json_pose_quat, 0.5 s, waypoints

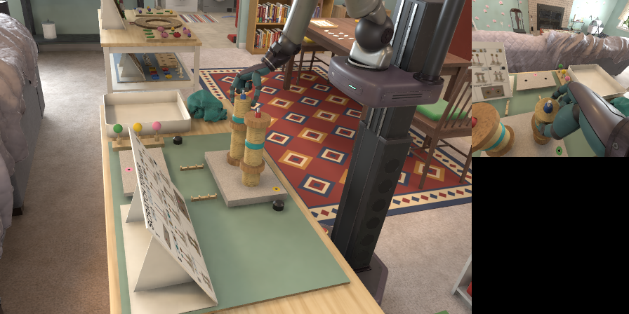R 450 -69 269, 25 40 -88, 85 -53 0, 35, tips 16 13 125, 15 81 125, 7 45 62, -10 43 56, -22 42 51. Base. Camera 881 1063 773, -30 -81 -51, -95 31 8
{"arm": {"position": [0.450, -0.069, 0.269], "rotation": [0.119, -0.849, -0.468, -0.214], "gripper": 0.035, "thumb": [0.016, 0.013, 0.125], "index": [0.015, 0.081, 0.125], "middle": [0.007, 0.045, 0.062], "ring": [-0.010, 0.043, 0.056], "little": [-0.022, 0.042, 0.051]}, "base": [0.000, 0.000, 0.000]}

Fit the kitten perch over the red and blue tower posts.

{"arm": {"position": [0.460, -0.072, 0.339], "gripper": 0.039, "thumb": [0.016, 0.009, 0.125], "index": [0.015, 0.084, 0.125], "middle": [0.007, 0.043, 0.070], "ring": [-0.010, 0.041, 0.059], "little": [-0.022, 0.040, 0.055]}}
